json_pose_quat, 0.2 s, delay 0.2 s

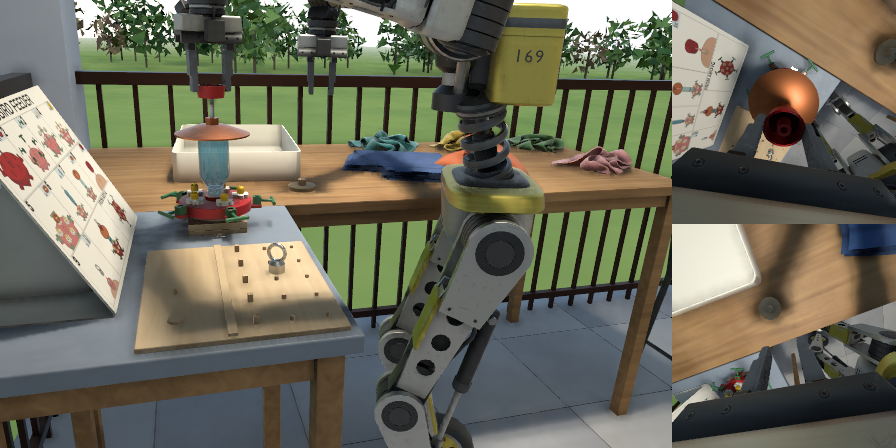R 323 -240 1049, 0 0 -100, -98 -21 0, 36. L 490 55 1074, 0 0 -100, -80 -59 0, 51. Base. Camera 157 1058 1163, 9 -94 -32, -99 -10 3
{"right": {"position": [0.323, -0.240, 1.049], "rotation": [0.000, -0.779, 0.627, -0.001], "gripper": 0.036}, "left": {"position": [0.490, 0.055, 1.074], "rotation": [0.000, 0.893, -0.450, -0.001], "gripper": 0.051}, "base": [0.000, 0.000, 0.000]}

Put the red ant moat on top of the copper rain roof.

{"right": {"rotation": [-0.001, -0.779, 0.628, -0.001]}, "left": {"position": [0.491, 0.056, 1.067], "gripper": 0.041}}
